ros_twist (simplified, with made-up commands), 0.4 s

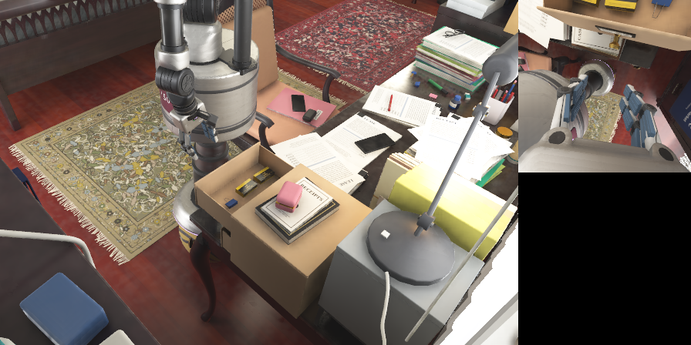R 217 211 211, -26 0 -96, 96 1 -26, 70. Camera 791 943 1012, -54 -46 -70, -69 72 5

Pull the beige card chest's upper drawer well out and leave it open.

finished: true
